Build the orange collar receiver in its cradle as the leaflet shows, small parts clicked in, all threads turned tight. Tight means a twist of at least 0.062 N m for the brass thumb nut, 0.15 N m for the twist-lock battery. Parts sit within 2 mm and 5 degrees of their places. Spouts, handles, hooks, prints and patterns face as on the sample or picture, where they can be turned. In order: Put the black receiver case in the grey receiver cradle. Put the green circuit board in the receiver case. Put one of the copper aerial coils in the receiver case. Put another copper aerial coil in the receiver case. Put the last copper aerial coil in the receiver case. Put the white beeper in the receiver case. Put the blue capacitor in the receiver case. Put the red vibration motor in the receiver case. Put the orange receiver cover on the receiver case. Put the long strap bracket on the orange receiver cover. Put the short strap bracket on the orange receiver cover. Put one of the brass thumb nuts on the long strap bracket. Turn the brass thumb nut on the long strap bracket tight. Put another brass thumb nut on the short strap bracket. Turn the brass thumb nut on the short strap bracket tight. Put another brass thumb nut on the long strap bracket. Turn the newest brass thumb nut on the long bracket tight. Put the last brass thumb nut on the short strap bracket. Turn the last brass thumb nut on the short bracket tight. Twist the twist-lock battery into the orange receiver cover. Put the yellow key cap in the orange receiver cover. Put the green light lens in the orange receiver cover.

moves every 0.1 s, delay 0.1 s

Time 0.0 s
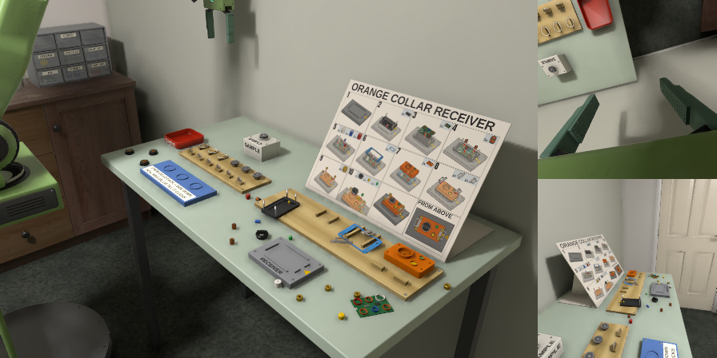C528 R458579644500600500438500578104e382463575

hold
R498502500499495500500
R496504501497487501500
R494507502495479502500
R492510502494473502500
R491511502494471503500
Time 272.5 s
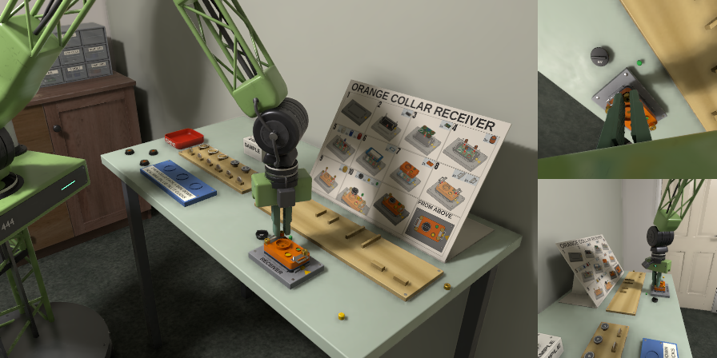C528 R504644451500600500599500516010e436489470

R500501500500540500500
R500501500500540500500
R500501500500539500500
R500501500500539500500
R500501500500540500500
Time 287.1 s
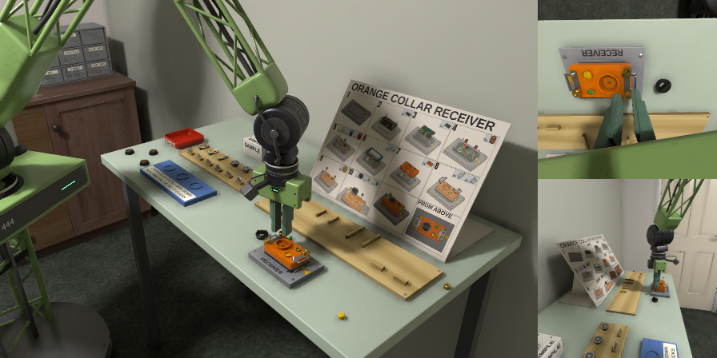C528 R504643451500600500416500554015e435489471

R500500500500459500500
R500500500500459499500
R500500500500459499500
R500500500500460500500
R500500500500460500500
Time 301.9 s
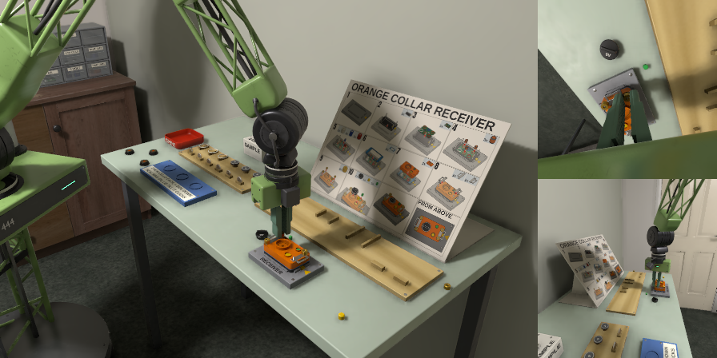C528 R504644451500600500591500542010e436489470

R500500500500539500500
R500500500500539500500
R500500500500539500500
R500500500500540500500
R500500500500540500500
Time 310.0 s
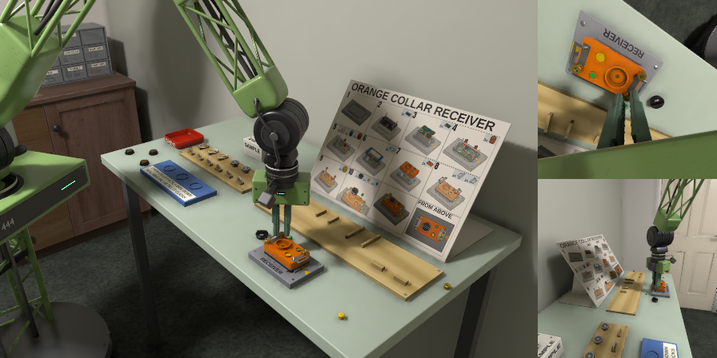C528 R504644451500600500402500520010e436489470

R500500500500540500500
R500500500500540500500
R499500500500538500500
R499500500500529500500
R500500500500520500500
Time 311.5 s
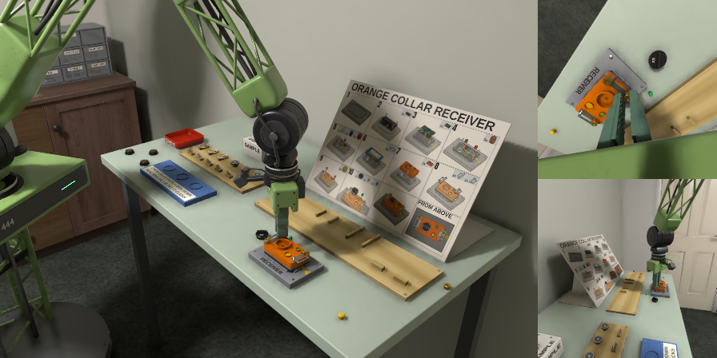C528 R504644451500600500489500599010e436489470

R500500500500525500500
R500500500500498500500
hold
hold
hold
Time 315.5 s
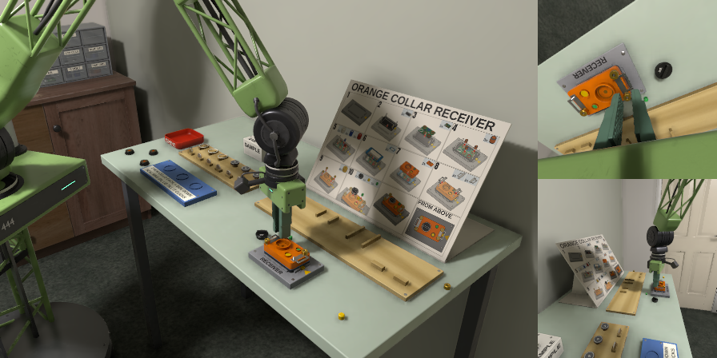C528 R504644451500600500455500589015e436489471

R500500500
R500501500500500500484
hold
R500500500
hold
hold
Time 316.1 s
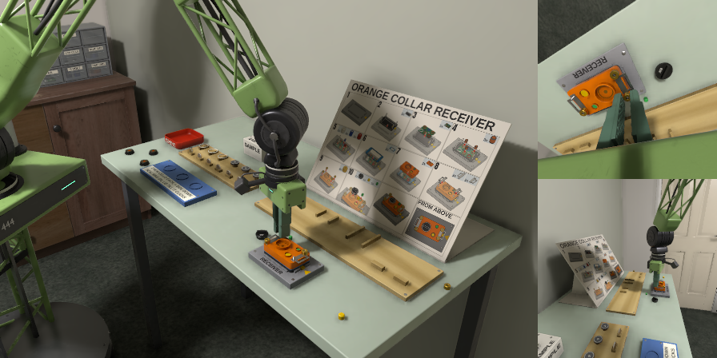C528 R504644451500600500454500589010e436489471

hold
R500500500500517500500
R500500500500533500500
R500500500500539500500
R500500500500538500500
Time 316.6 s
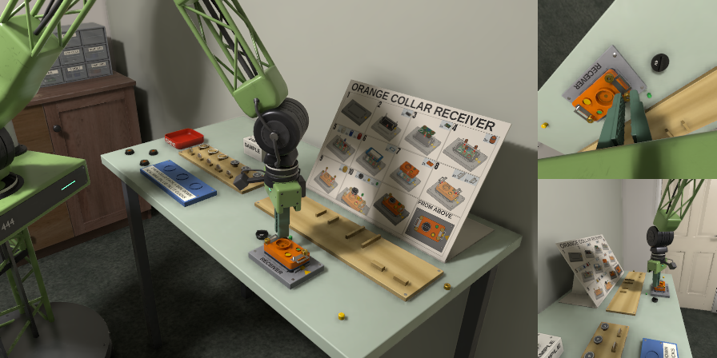C528 R504644451500600500483500599010e436489470

R500500500500530500500
R500500500500520500500
R500500500500492500500
hold
hold
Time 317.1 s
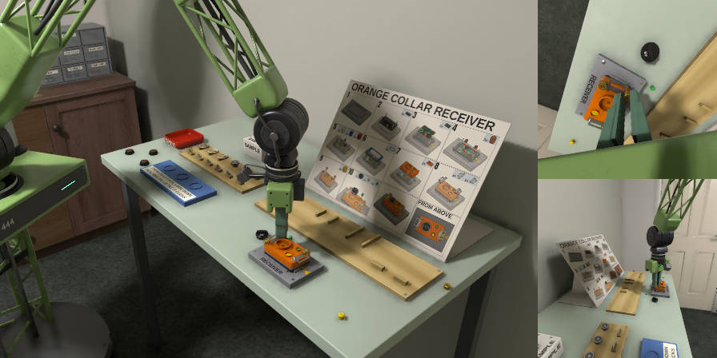C528 R504644450500600500508500600010e436489470

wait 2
R500500500500499500510
R500500500500500500505
hold
R500501500
hold
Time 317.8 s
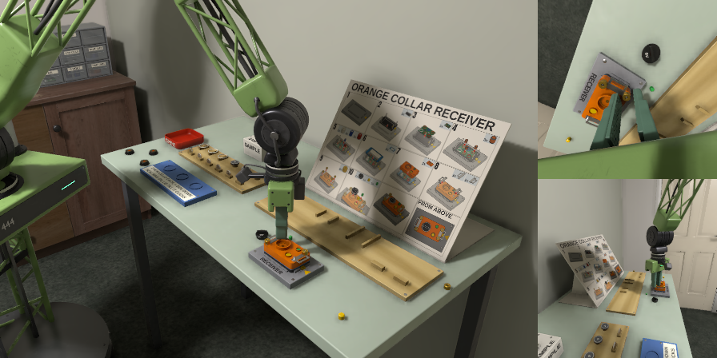C528 R504644451500600500507500600020e436489471

hold
hold
hold
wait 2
R500497500500488500500
R500495500500477500500
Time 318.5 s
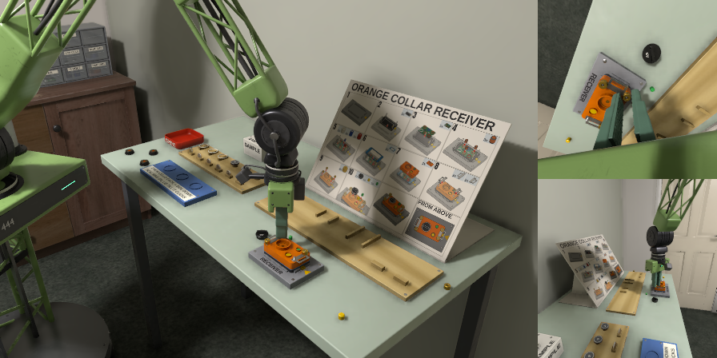C528 R504644451500600500507500600015e436489471

R500496500500474500500
R500499500500474500500
R500500500500474500500
R500500500500475500500
R500502500500475500500
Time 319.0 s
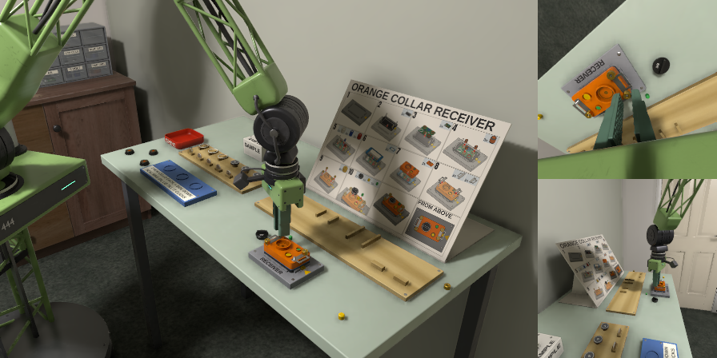C528 R504643451500600500462500592015e435488471

R500504500500476500500
R500504500500484500500
hold
hold
hold
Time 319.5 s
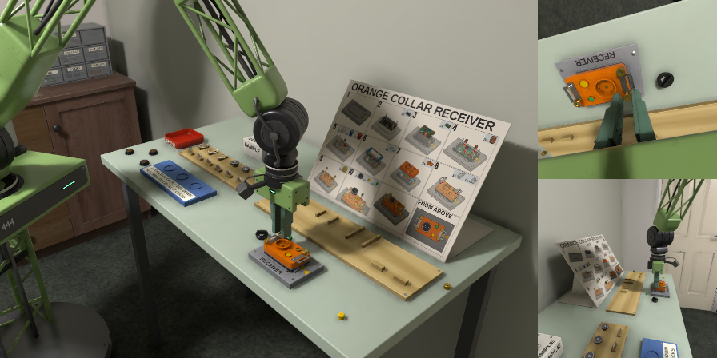C528 R504644451500600500434500575015e436489471

R500500500500500500485
hold
hold
hold
hold
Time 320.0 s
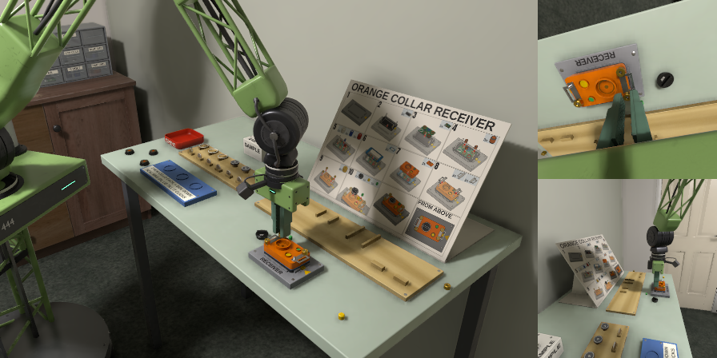C528 R504644451500600500434500575010e436489471

hold
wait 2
R500500500500516500500
R500500500500533500500
R500500500500540500500
R500500501501538500500
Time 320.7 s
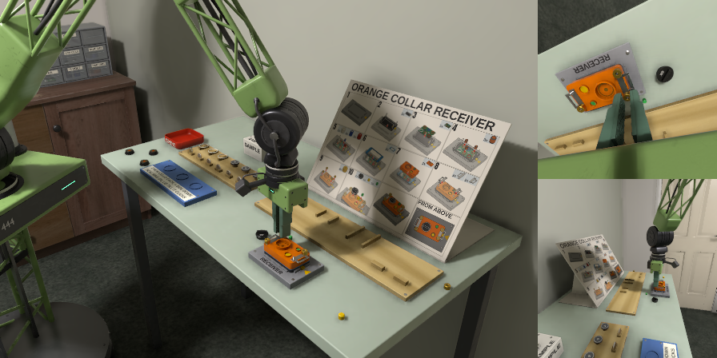C528 R504644451500600500452500588011e436489471

R500500501501529500500
R499500500500519500500
R499500500500514500500
R500500500500513500500
R500500500500514500500
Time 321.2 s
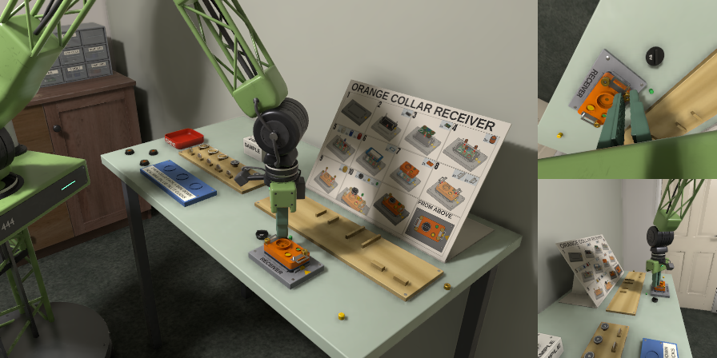C528 R504644451500600500498500600010e436489470

R500500500500516500500
R500500500500525500500
R500500500500532500500
R500500500500528500500
R500500500501519500500
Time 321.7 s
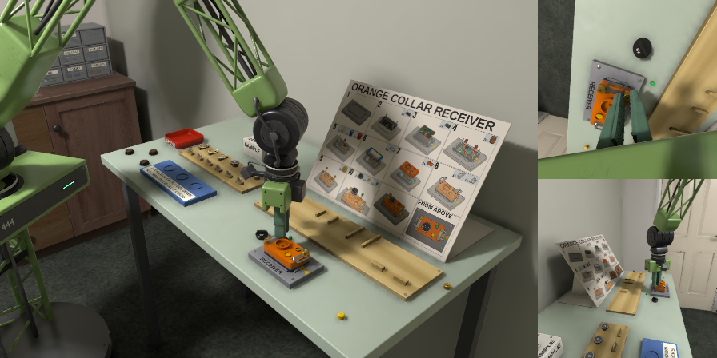C528 R504644451500600500536500593011e436489471

R500500500501514500500
R500500500500513500500
R500500500500513500500
R500500500500515500500
R500500500500525500500
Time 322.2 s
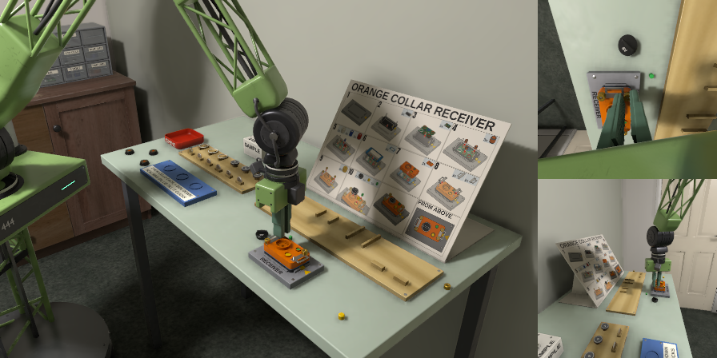C528 R504644451500600500561500579010e436489470

R500500500500534500500
R500500501500539500500
R500500501500538500500
R500500500500529500500
R500500500501519500500
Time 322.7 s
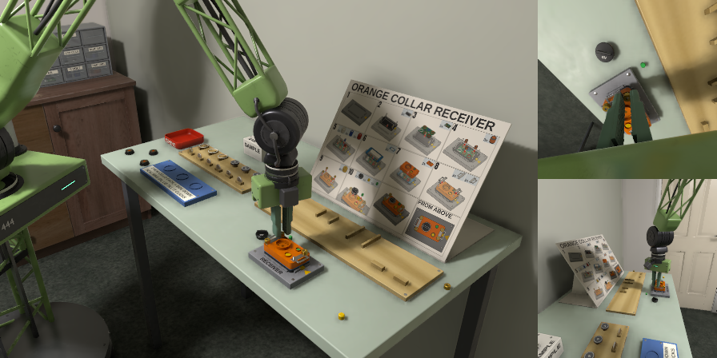C528 R504644451500600500595500532011e436489471

R500500500501514500500
R500500500500514500500
R500500500500514500500
R500500500500515500500
R500500500500524500500
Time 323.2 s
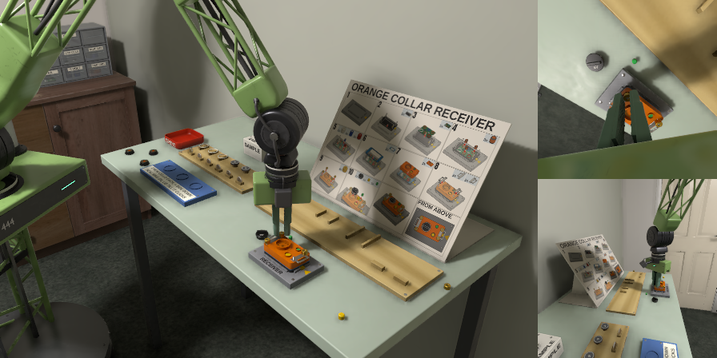C528 R504644451500600500600500503010e436489470

R500500500500534500500
R500500500500539500500
R500500500500538500500
R500500500500529500500
R500500500500519500500
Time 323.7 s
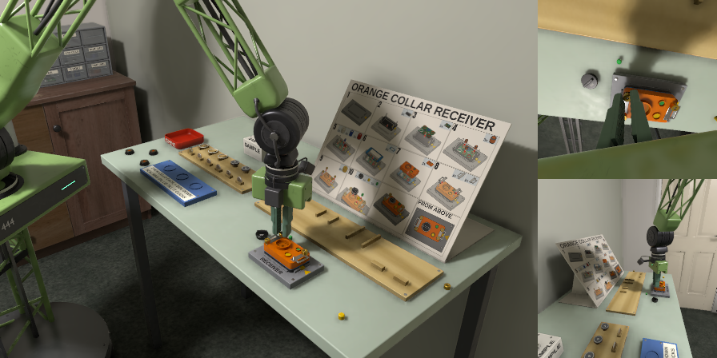C528 R504644451500600500586500448011e436489470

R500500500500514500500
R500500500500514500500
R500500500500514500500
R500500500500513500500
R500500500500508500500
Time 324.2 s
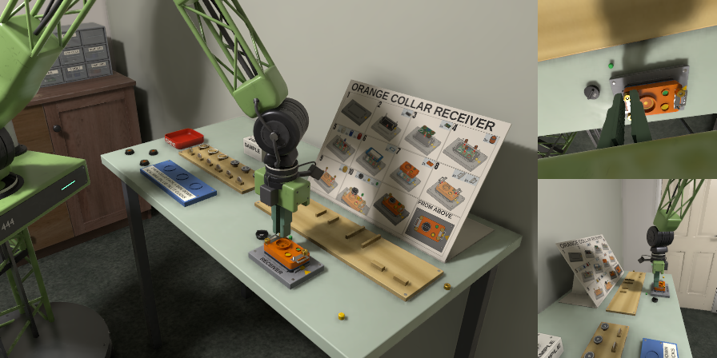C528 R504644451500600500567500426010e436489470

hold
hold
R500500500500501500510
R500500500500501500506
hold
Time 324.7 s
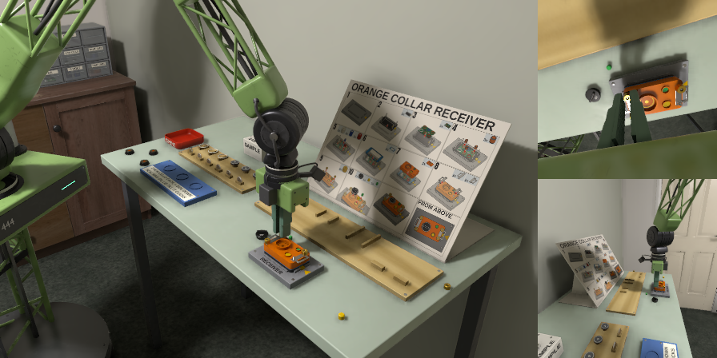C528 R504644451500600500562500421010e436489470

hold
hold
hold
R500496500
R502492500500499500500
R509486497500492500500
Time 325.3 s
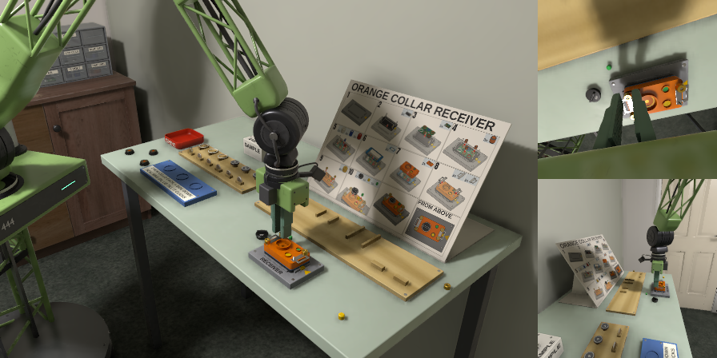C528 R504644451500600500561500421016e436489471

R520484492500484500507
R533488487500475500500
R544495483500467500500
R549500481500463500500
R548501481500462499500
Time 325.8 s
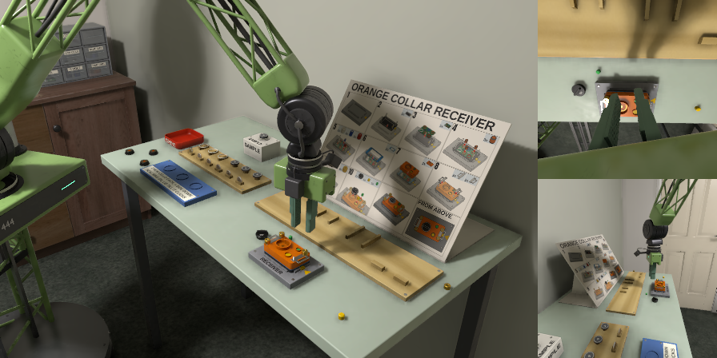C528 R517638446500600500585500448023e439492469

R548500481500462499500
R548500481500462499500
R549501481499462499500
R549501481499462499500
R549501482500462500500
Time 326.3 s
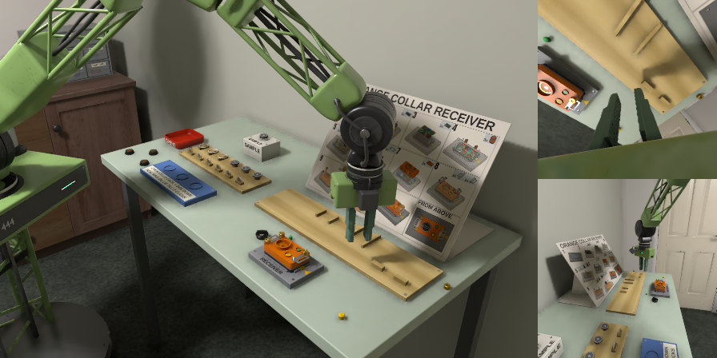C528 R543637435500600500599500516023e452509463

R548501482500462500500
R548501482500462499500
R547501482500462499500
R544508483500465499500
R538515485499470499500
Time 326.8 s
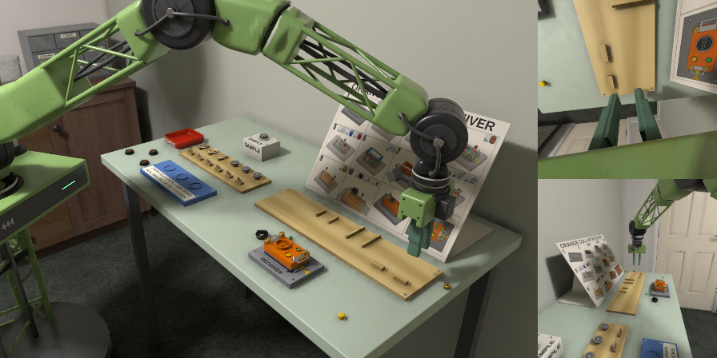C528 R569637425500600501564500577023e466532458

R526521490499480499500
R514522496500490500500
R505518499500496500500
R502514499
R500506500
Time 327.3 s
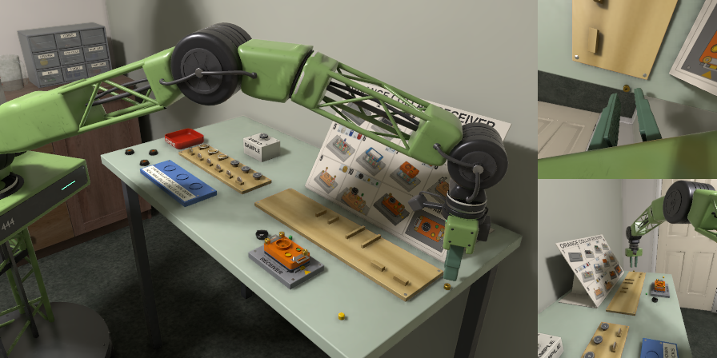C528 R581647420499600500536500593023e475553454

R500504500500500499500
hold
hold
hold
hold
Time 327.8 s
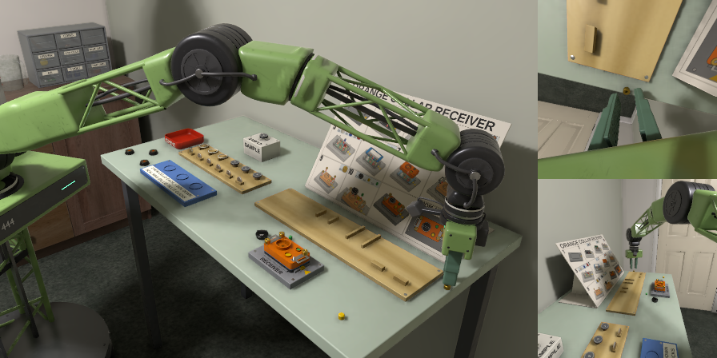C528 R581649420501600500536500593023e475553454

hold
R500505500
R500510500
R500512500
R499510500
R499506500
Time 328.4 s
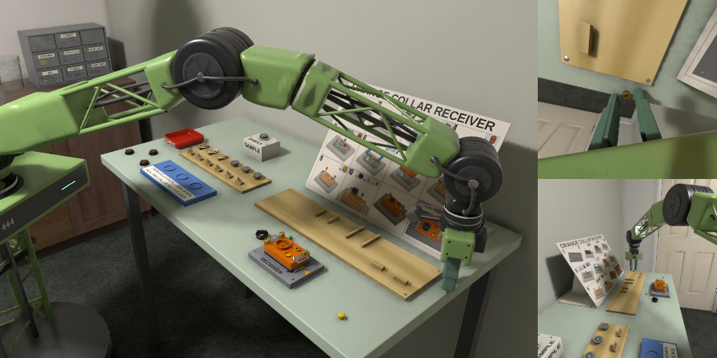C528 R581653420501600500536500593023e476554454

R500503499
hold
R500500500500501501477
hold
R500501500500500500500
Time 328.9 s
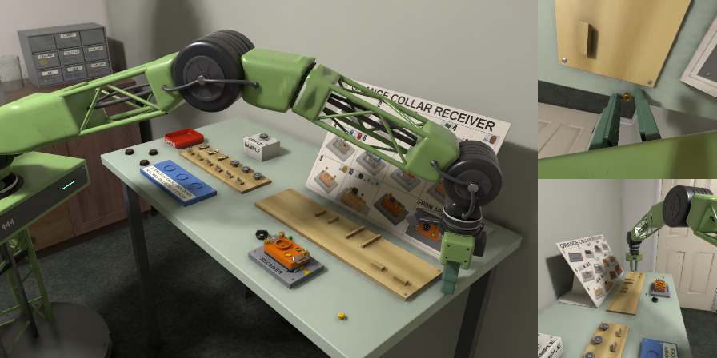C528 R581654420500600500537500593018e476555454

R500500500
hold
hold
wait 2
R500493500
R499484500500499500500
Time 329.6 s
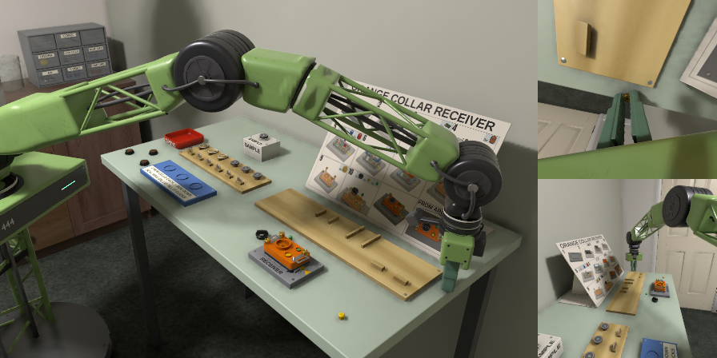C528 R581654420500600500536500593010e476555454

R496471501500495500500
R491464501500489500500
R481468503500478500500
R472479504500467500500
R468491504500462500500
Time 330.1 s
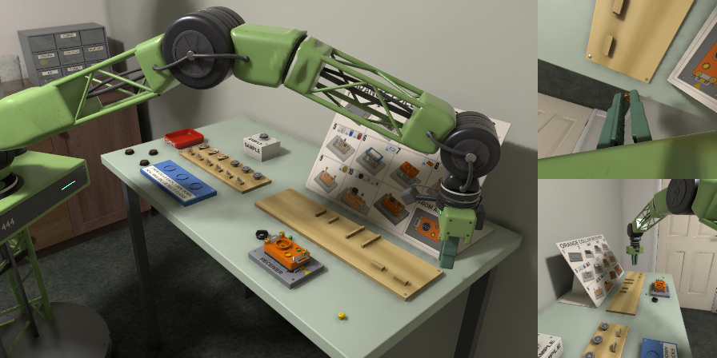C528 R576640421500600500519500598010e471543455

R467497504500461501500
R467500504500461501500
R467500505500461500500
R467499504500461500500
R467499504500461501500
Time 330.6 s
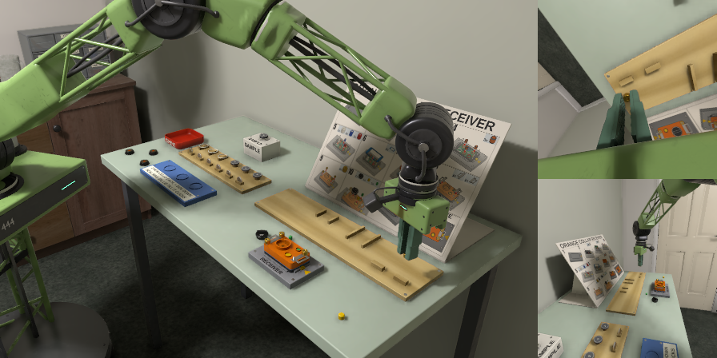C528 R559638423500600500449500586010e461523457

R468500504500461501500
R468500505500461500500
R467499505500461500500
R467499505500461500500
R467500505500461501500
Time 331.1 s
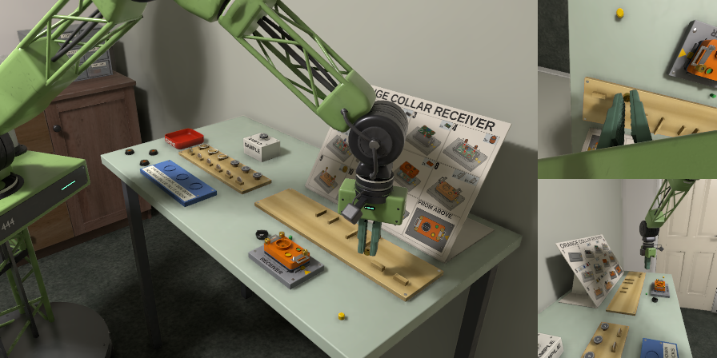C528 R541638426501600500405501530010e451509458

R467500505500461501500
R468500505500461501500
R468499504500461500500
R467500504500461500500
R467501504500461500500
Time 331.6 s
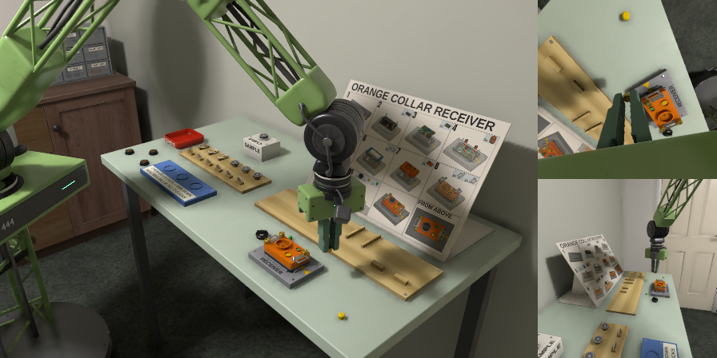C528 R524638429500600500409500459010e442499459

R472503504500466501500
R477505503500472501500
R485507502500481501500
R492507501500490500500
R497505501500496500500
